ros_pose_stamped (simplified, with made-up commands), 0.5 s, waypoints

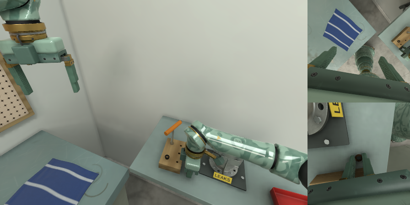R 471 -189 864, 0 0 -100, -92 39 0, 18. L 516 221 1239, 0 0 -100, 0 -100 0, 110. Base. Camera 149 -10 1412, 84 -9 -54, -11 -99 0
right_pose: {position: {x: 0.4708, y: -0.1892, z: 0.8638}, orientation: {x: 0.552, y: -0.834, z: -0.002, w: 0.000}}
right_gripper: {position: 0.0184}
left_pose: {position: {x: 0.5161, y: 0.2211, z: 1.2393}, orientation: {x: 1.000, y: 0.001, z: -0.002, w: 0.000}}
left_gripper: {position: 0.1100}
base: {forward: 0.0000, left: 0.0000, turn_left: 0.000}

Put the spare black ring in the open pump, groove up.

right_pose: {position: {x: 0.4707, y: -0.1893, z: 0.8637}, orientation: {x: 0.552, y: -0.834, z: -0.001, w: 0.000}}
right_gripper: {position: 0.0284}
left_pose: {position: {x: 0.5163, y: 0.2211, z: 1.2392}, orientation: {x: 1.000, y: 0.001, z: -0.002, w: 0.000}}
